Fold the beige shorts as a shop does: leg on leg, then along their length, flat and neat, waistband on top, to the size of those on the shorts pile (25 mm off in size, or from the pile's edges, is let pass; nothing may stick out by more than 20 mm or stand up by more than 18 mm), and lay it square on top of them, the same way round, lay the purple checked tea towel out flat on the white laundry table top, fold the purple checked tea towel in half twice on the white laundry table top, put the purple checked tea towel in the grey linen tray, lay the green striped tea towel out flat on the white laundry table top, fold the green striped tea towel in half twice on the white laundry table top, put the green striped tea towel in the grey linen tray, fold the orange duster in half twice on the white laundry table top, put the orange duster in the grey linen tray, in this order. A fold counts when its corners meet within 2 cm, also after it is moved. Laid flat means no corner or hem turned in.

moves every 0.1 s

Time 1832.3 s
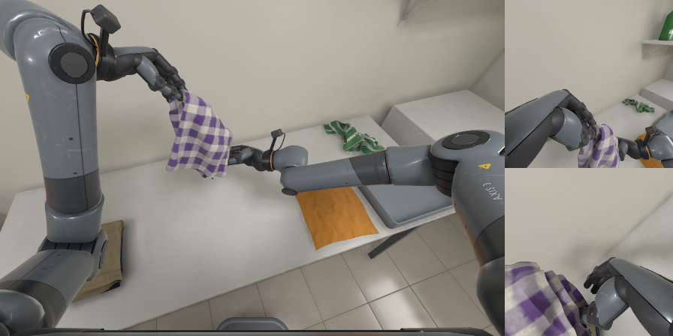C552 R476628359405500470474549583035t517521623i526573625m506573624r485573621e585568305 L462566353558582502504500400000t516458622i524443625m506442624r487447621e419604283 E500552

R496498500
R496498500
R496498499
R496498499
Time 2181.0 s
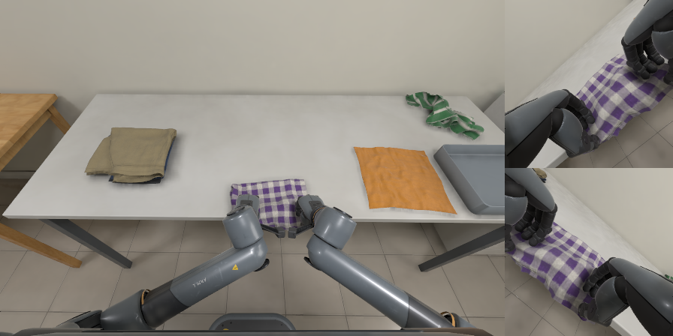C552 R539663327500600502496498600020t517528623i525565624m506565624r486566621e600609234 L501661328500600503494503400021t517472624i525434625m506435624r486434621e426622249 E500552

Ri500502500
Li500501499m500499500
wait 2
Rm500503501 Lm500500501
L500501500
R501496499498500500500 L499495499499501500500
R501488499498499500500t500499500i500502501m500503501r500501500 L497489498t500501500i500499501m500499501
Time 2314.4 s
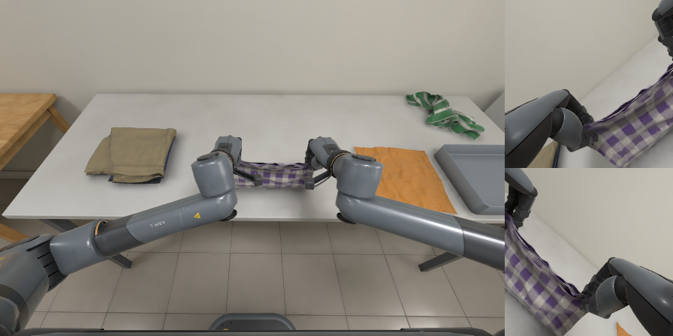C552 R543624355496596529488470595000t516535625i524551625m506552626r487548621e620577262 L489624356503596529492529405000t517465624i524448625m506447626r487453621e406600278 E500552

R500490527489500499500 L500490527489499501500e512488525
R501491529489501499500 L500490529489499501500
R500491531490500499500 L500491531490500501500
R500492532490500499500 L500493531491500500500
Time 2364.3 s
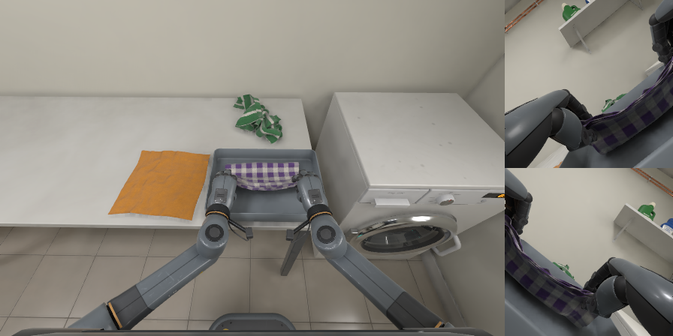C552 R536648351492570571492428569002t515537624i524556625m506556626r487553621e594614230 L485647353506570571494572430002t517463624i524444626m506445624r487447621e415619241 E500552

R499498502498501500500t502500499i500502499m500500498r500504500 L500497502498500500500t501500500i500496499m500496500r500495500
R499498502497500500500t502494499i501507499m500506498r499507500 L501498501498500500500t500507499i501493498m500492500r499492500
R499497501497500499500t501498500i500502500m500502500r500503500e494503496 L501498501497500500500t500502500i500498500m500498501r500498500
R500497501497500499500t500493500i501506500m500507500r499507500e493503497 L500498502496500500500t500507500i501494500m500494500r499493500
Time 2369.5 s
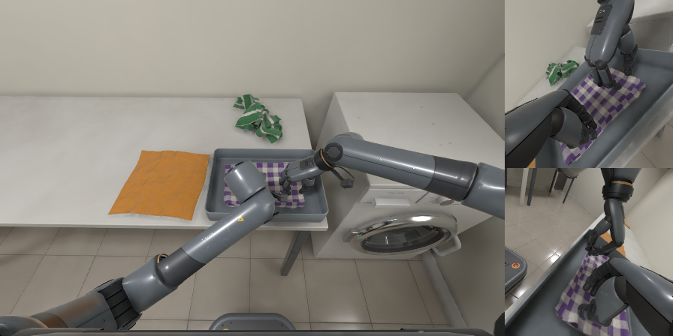C552 R535653346500600500400500506024t517527624i525567625m506567624r486567621e611570283 L505650338498599488481488403000t517460624i524447625m506448625r487448621e435620262 E500552

R500518499500497500500 L502519498498500500500t501487495i499507497m500504498
R500513500500498500500 L501513499498500500500t502483494i499510496m500505498
R500507500 L500507500t501492498i500505498m500502499
L500502500t501498500i500502499m500501500
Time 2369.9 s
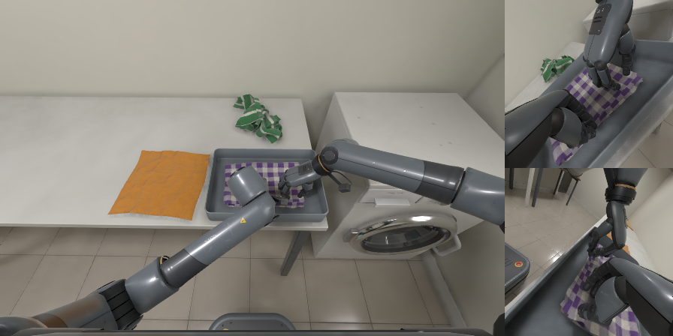C552 R535658346499600500400499503024t517527624i525567625m506567624r486567621e608574284 L505654338497599486481486403000t516457623i524448625m506449624r487448621e435620261 E500552

Lt501499499
hold
hold
R500500501 L500501500
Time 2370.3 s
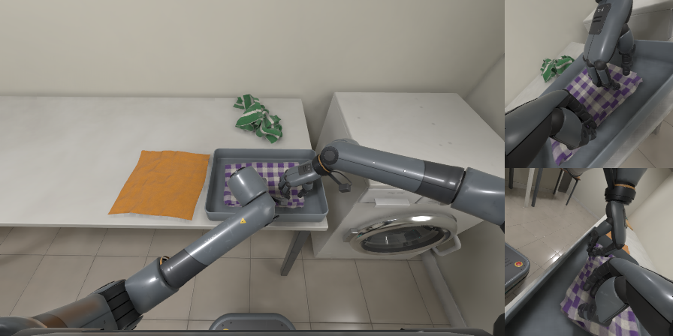C552 R535658346500600500400500503024t517527624i525567625m506567624r486567621e609574284 L505655338497599486481486403000t517459623i524448624m506449624r487448621e435620261 E500552

R501500502 L501502501i500502500
R501500502500499499500 L501503501
R501501502 L501504501
R501501502 L501505501501500500500
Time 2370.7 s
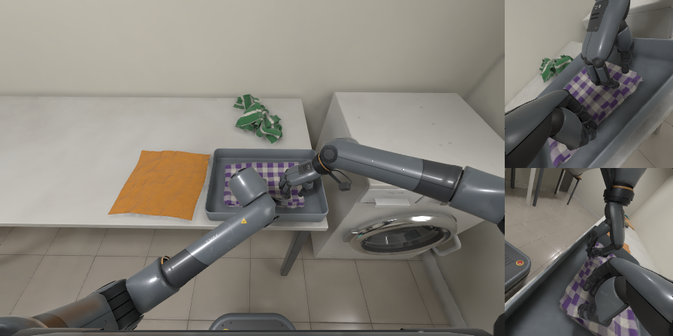C552 R535658347501600500400501502024t517527624i525567625m506567624r486567621e608574284 L506656338497599486481486403000t517459623i524448625m506449624r487448621e435620261 E500552

R501501502 L501504501
L500503501
R500500501
Lt501496500i500503499
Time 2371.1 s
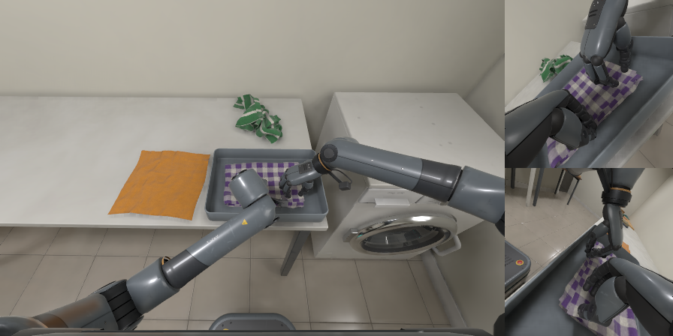C552 R536658348500600500400500502024t517527624i525567625m506567624r486567621e608574285 L506657338497599487481487403000t517459623i524448625m506449624r487448621e435620261 E500552

L500500500
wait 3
Lt500497499i500502499
R501501500
R501502500 L500501500
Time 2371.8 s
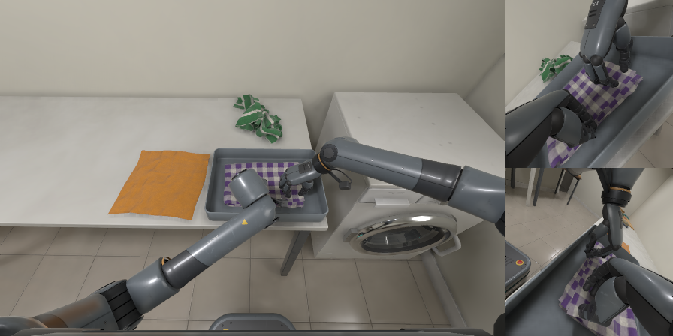C552 R536658348500600500400500502024t517527624i525567625m506567624r486567621e608574285 L506657338497599487481487403000t516459624i524448625m506449624r487448621e435620261 E500552

R500502500
R499502500 L500501500
R500502500
R500502500
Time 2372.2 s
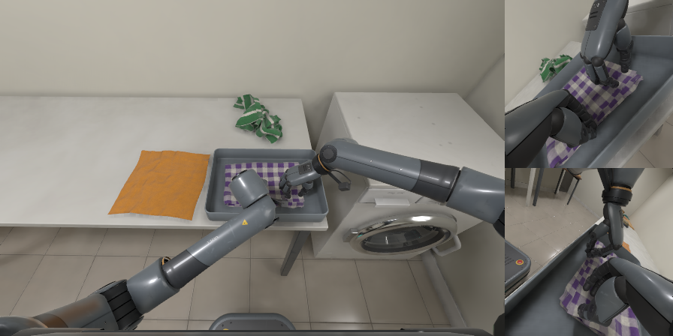C552 R536659348500600500400500502024t517527624i525567625m506567624r486567621e607575285 L506658339497599487481487403000t516459624i524447625m506449624r487448621e435620261 E500552

R500502500 L500501499i500503499
R500503499
hold
R500502500
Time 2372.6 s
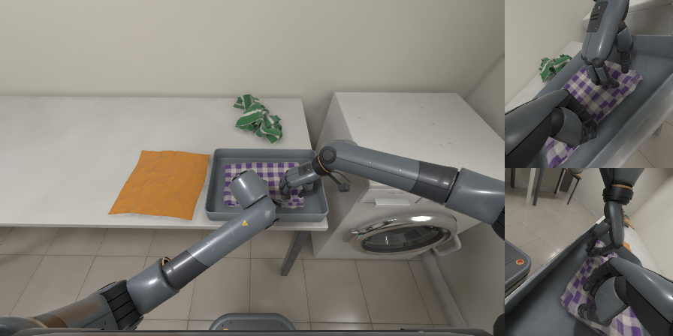C552 R536660348500600500400500502024t517527624i525567625m506567624r486567621e607575285 L506658338497599487481487403000t516459624i524447625m506449624r487448621e435621261 E500552

R500503500 L500501500t501496499
R500503500
R500503500 L500501501
Lt500497499
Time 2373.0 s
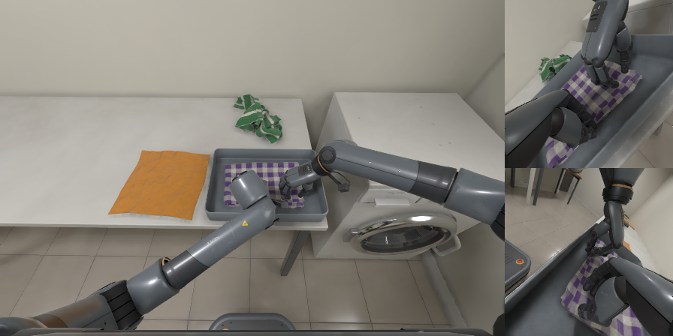C552 R536661348501600500400501502024t517526624i525567625m506567624r486567621e607576285 L506659339497599487481487403000t516458624i524447625m506449624r487448621e435621261 E500552

hold
L500500500
Rt499500500
Ri500500499
Lt501497499
hold
hold
hold
Ri500500501
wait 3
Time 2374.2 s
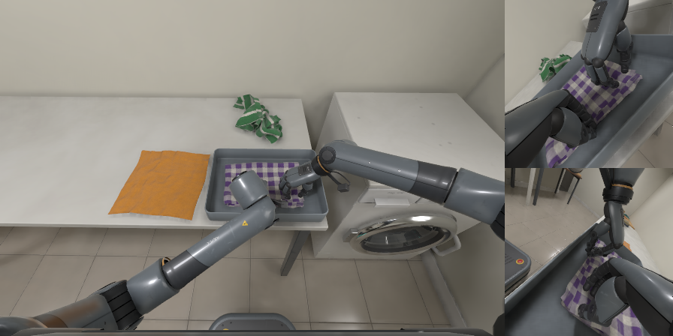C552 R536661348501600500400501502024t517527623i525567625m506567624r486567621e607576285 L506658339497599487481487403000t516459623i524447625m506449624r487448621e435621261 E500552

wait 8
Ri500501500
hold
hold
hold
hold
hold
Rt500500499
hold
hold
Rt500500501
Rt500500501i500499500r500498500
Rt500504500i500497500m500499500r500494500
Rt500505499i500496499m500498500
Rt501507499i500495499m500497500r500495500
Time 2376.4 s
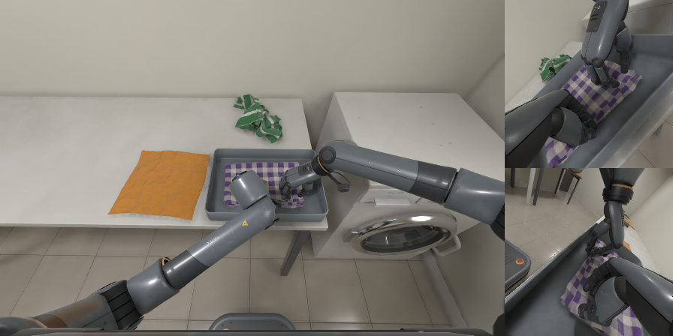C552 R536661348501600500400501502021t517528623i525565625m506566624r486562621e607576285 L506658339497599487481487403000t516459623i524447625m506449624r487448621e435621261 E500552

R500502500t501507499i500495499
R499502500t501507498i500496499m500497499r500498500
R498502499t501509498i500495499m500496499r500498500
Ri500495499r500498500
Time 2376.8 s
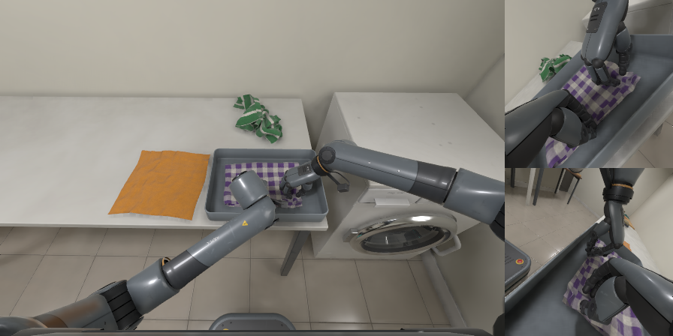C552 R535661348501600500400501502012t517534622i525561624m506563624r486560621e607576285 L506659339497599487481487403000t516459623i524447625m506449624r487448621e435621261 E500552

R498502500t501507498
Rt500505499i500497500m500497500r500498500
R498501500t500505499i500497500r500498500
R498502500i500497499
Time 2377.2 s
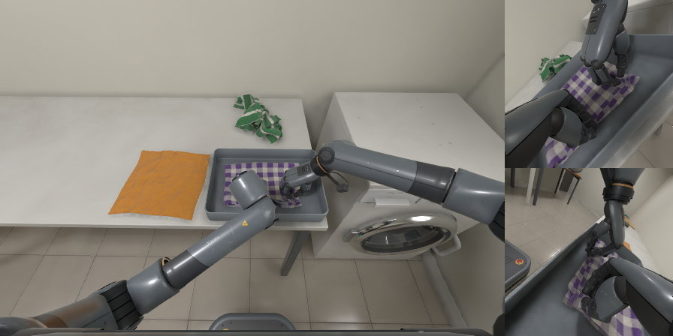C552 R535661348501600500400501502003t518539621i524557623m506559624r487557621e606576285 L506658339497599487481487403000t516459623i524447625m506449624r487448621e435621261 E500552

Rt500505499i500496499m500497500r500498500
R499502500t500506498m500497499r500498500
R498502500i500496499r500498500
Rr500498500
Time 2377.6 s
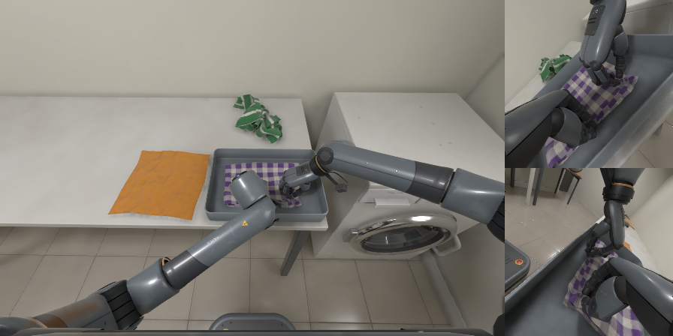C552 R534661348501600501400500502001t517540621i524556623m506557623r487555621e606576286 L506659339497599487481487403000t516459623i524447625m506449624r487448621e435621261 E500552

R498502500
hold
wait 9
R499500499 L500500501
R499498499
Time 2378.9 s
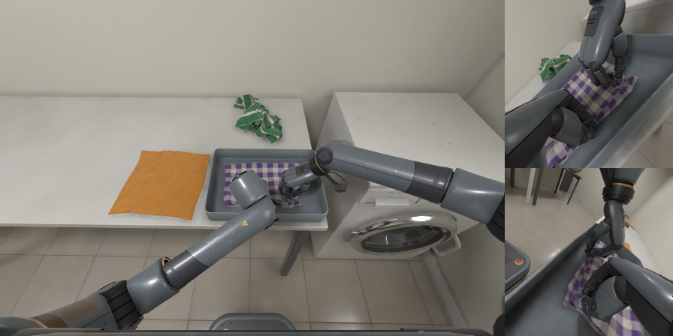C552 R534661348501600500400501502000t517540621i524556623m506557623r487554621e606576286 L506659339497599487481487403000t516459623i524447625m506449624r487448621e435621261 E500552

R500497500 L500499502500501500500t501494498i500504499m500502499r500504500
R500496500 Lt501488495i499508497m500504498
R500495500 L499499501t502485494i499510496m500505498
R500496500t501505499 L499499501t502485494i499510496
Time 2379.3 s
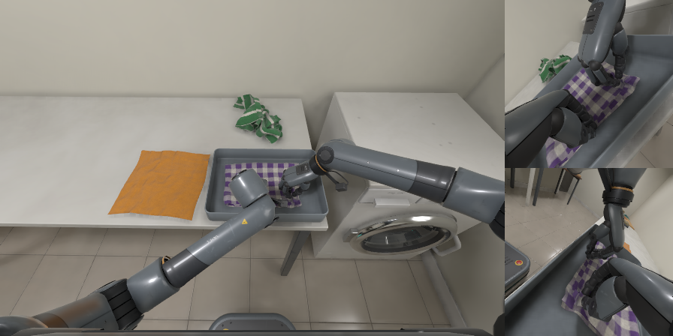C552 R534659348500600500400500502000t517540621i524556623m506557623r487554621e607575285 L506658339497599487480487403000t516457623i524448625m506450624r487452621e435620262 E500552

R500496500 Lm500504498
Ri500496499m500498500 L500500501499500501500
R500498500t501505498r500499500
Ri500495499m500498500 L500500500500500500500t502490496i499507497m500502498r500497500
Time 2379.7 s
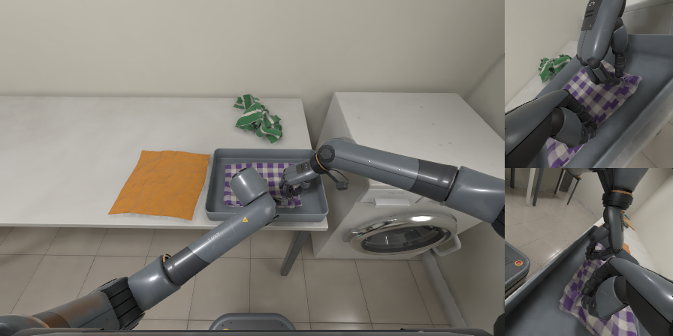C552 R534658348500600500400500502000t517541621i524556623m506556623r487554621e607575285 L506658340496599486480486403000t516457623i524448625m506450624r487452621e436620262 E500552

Rt501506498 L500500500t501498499i500502499m500500499
Rr500499500 Lt501499499m500499500r500497500
Ri500495498 Lm500501500
Rm500498499 Lm500501500
Rt501507498
Rr500499500 Li500502500
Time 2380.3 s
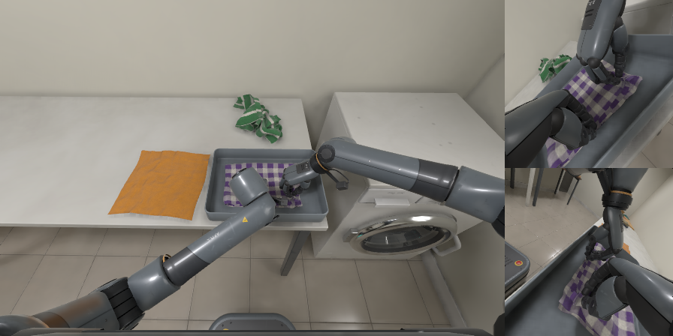C552 R534658348500600500400500502000t517541621i524555624m506555623r487552621e607575285 L506658340497599486480486403000t516459623i524448625m506449624r487449621e436620262 E500552

L500501500
hold
Rm500498500 Li500502499
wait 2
Ri499494498 L500501499
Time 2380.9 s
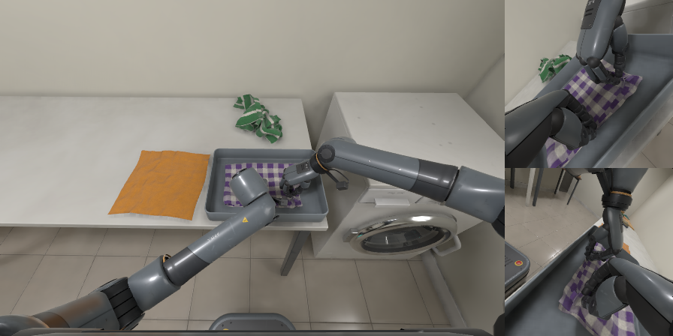C552 R534658348500600500400500502000t517541622i524556624m506555624r487551621e607575285 L506658340497599486480486403000t516459623i524448625m506449624r487449621e436620262 E500552

hold
Lr500502500
Lt501492498i500506498m500503499r500504500
Lt502486495i499509496m500504498
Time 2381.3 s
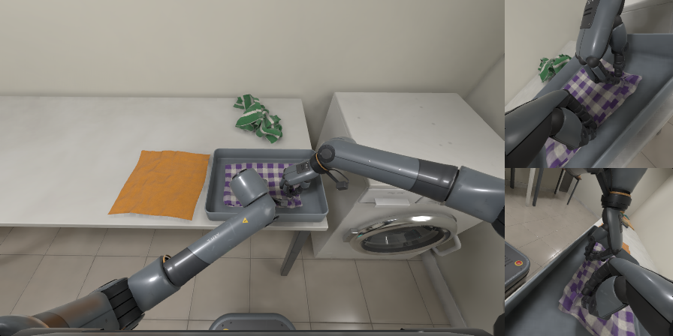C552 R534658348500600500400500502000t517541622i524555624m506555624r487551621e607575285 L506659339497599486480486403000t516458623i524448625m506449624r487450621e436620262 E500552

L500501500t502485495i499510496m500504498
Lt502485495m500504498
L500500500
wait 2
L500500500
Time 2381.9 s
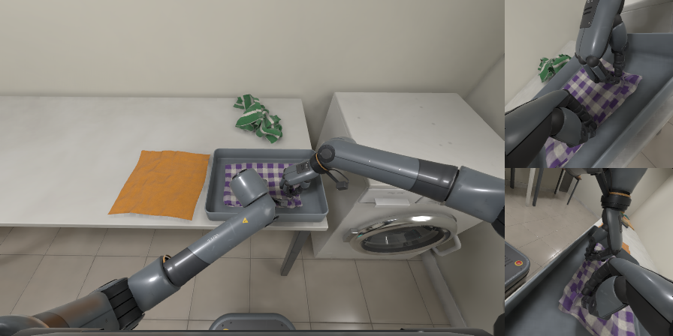C552 R534658348500600500400500502000t517541622i524555624m506555624r487551621e607575285 L506659340497599486480486403000t516456623i524448625m506449624r487453621e436620262 E500552

hold
L500501500
hold
hold
R500498500
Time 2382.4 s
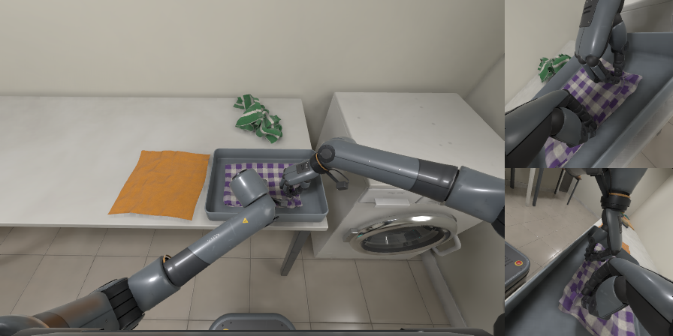C552 R534658348500600500400500502000t517541622i524555624m506555624r487551621e607575285 L506659340497599486480486403000t516456623i524448625m506449624r487453621e436620262 E500552

R500496500
R500495499 L500501500
R501494498
R501495498m500498499
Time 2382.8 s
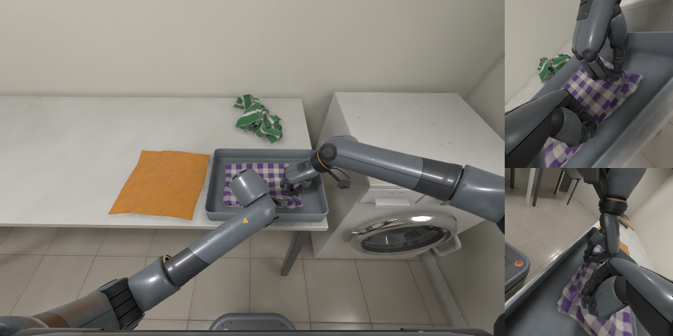C552 R534656348500600500400500502000t517541622i524555624m506555624r487551621e608574285 L506659340497599486480486403000t516456623i524448625m506449624r487453621e436620262 E500552

R501497497
R501498497
R501499496
R501500496 L500501500
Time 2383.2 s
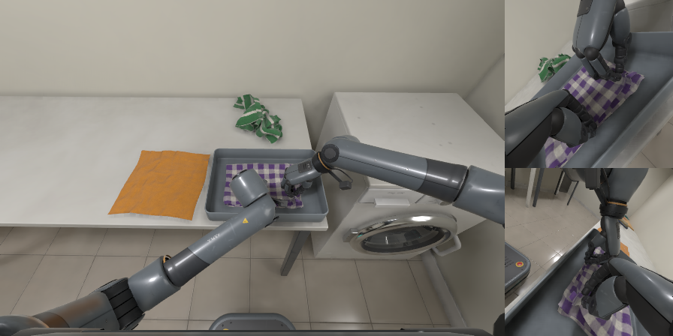C552 R534655346500600500400500502000t517541622i524555624m506555624r487551621e609573284 L506659340497599486480486403000t516456623i524448625m506449624r487453621e436620262 E500552

R501501496
R501501496
R501501497
hold
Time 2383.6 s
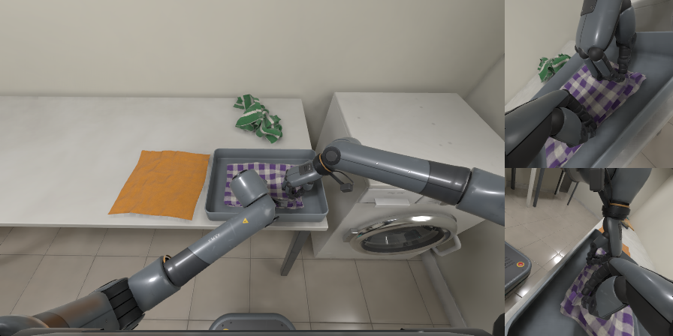C552 R535656345500600500400500502000t517541622i524555624m506554624r487551621e610573283 L506659340497599486480486403000t516456623i524448625m506449624r487453621e436620262 E500552

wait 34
R500501499
R500502498
R500503497
R500503497
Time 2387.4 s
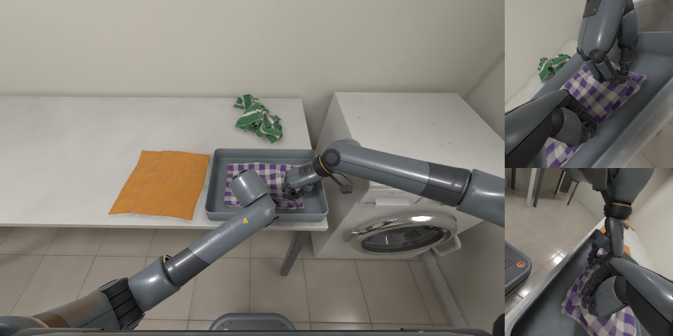C552 R535656344500600500400500502000t517541622i524555624m506554624r487551621e610573283 L506659340497599486480486403000t516456623i524448625m506449624r487453621e436620262 E500552

R500504497
R500504498
R499505499
R500505500
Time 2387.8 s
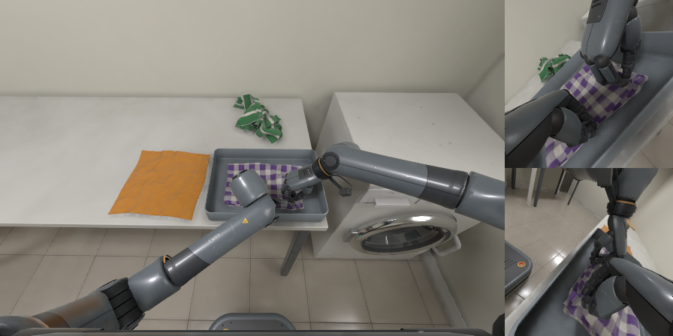C552 R535659343500600500400500502000t517541622i524555624m506554624r487551621e610574282 L506659340497599486480486403000t516456623i524448625m506449624r487453621e436620262 E500552

R500504500
R500503500
R500503500
hold
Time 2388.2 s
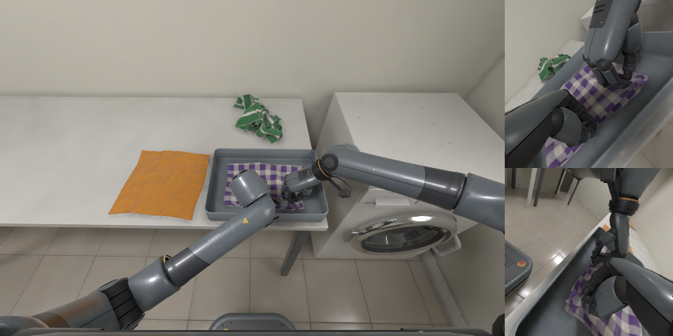C552 R535660343500600500400500502000t517541622i524555624m506554623r487551621e609575282 L506659340497599486480486403000t516456623i524448625m506449624r487453621e436620262 E500552

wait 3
Rt500505499i500495499m500499500
Rt500503499i500496499
R501501500m500500501
Rt500501500i500498499m500501500r500502500
Rt500495501i500503500m500505500r499507500
R501500500t500493501i500505500m500506500
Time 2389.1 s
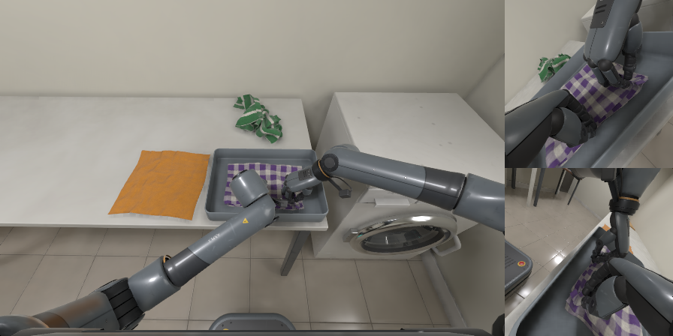C552 R535660343500600500400500502000t517540622i524556624m506555624r487553621e609575282 L506659340497599486480486403000t516456623i524448625m506449624r487453621e436620262 E500552

Rt500493502i500505501m500505501r499507500
Rt500496501
Rt500497500i500503500m500503500r500504500
R501501500m500502500
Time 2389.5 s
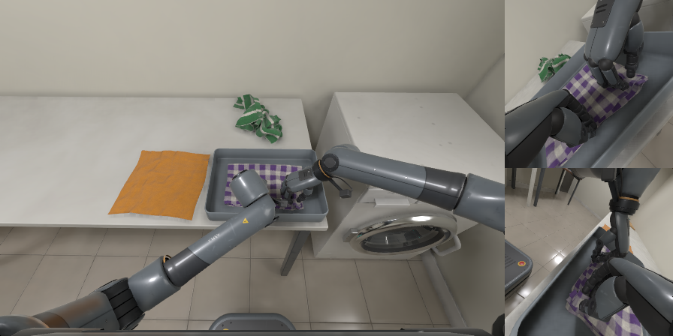C552 R535660343500600500400500502011t517533624i525561625m506561625r486560621e609575282 L506659340497599486480486403000t516456623i524448625m506449624r487453621e436620262 E500552

hold
hold
Rt500498500i500502500m500502500r500502500
hold
R501500500t500496500i500504500m500504500r500504500
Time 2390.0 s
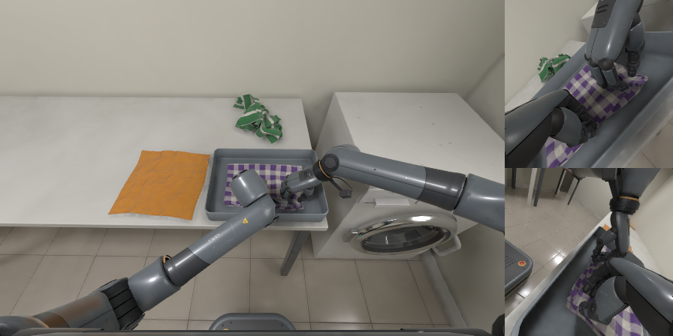C552 R536660343500600500400500502016t517530623i525563624m506564624r486564621e610575282 L506659340497599486480486403000t516456623i524448625m506449624r487453621e436620262 E500552

hold
R501500500t500496500i500504500m500504500r500504500
R501501500m500502500
hold
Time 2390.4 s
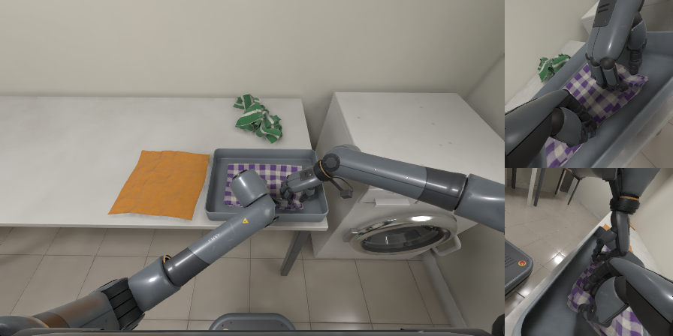C552 R536661343500600500400500502024t517526623i525567624m506567624r486568621e610575282 L506659340497599486480486403000t516456623i524448625m506449624r487453621e436620262 E500552

hold
hold
Ri500501501
R500500500
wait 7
Ri500501500
hold
hold
hold
R500498500
R500497501
R499495501
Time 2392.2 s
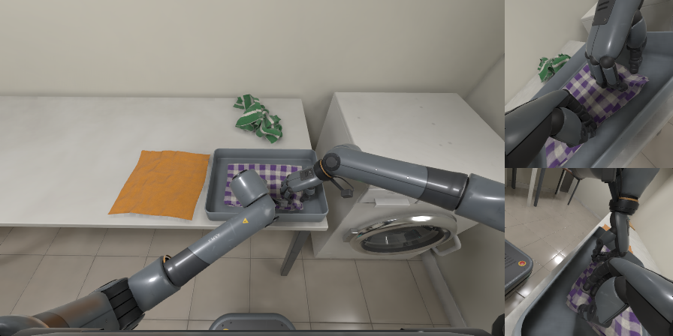C552 R536660343500600500400500502025t517526623i525568625m506567624r486568621e610575282 L506659340497599486480486403000t516456623i524448625m506449624r487453621e436620262 E500552

R499493501
R499491501i500499500
R499492501
R499493502
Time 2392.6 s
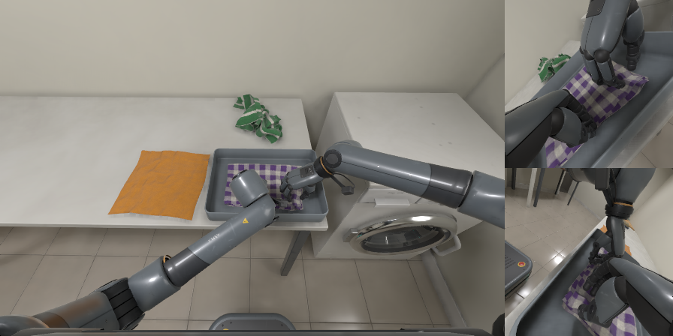C552 R536657344500600500400500502025t517526623i525568625m506567624r486568621e610573282 L506659340497599486480486403000t516456623i524448625m506449624r487453621e436620262 E500552

R500494502
R500495501
R500497500
R500498500
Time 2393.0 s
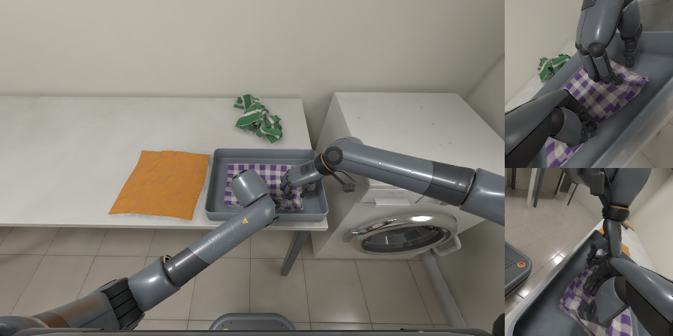C552 R536655344500600500400500502025t517526623i525567625m506567624r486568621e611572282 L506659340497599486480486403000t516456623i524448625m506449624r487453621e436620262 E500552

hold
hold
hold
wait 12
R500498500 L500496500
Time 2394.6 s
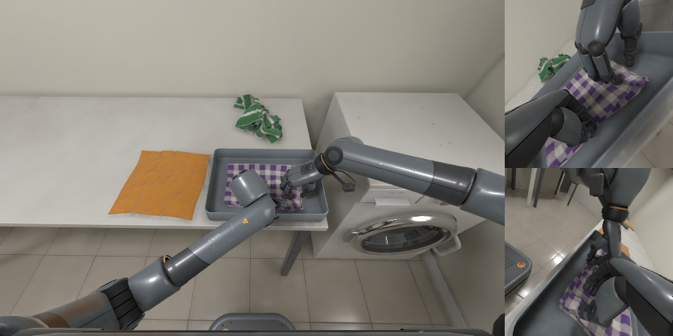C552 R536654344500600500400500502025t517526623i525567625m506567624r486568621e611572282 L506659340497599486480486403000t516456623i524448625m506449624r487453621e436620262 E500552

R500496500 L500491500
R500493500 L500485500
R500490500e502492501 L500481500
R500488500500504500500 L499480500502500499500t502491497i499506498m500502499r500498500
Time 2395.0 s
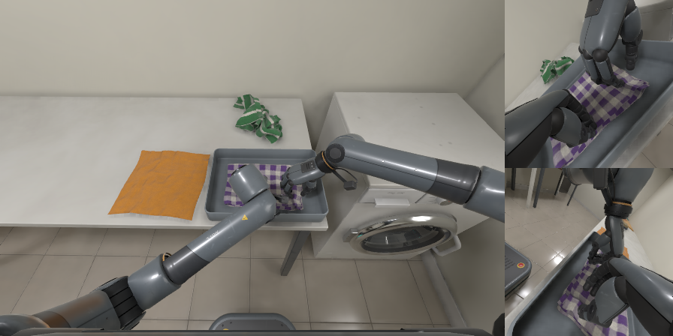C552 R536651344500600500400500502025t517526623i525567625m506567624r486568621e611570282 L506654340497599486480486403000t516456623i524448625m506449624r487453621e436620263 E500552

R500488501500508500500 L497481501504500499500t501499499i500502499m500499500r500495500
R500486503500510501500 L494482502505500499500t501508501i501492501m500493501r499487501
R501485505500511501500 L492482504506500499500t501504501i500498500m500497500r499494500
R501486505500511500500 L491484505506500499500t501508501i501492501m500493501r499493500
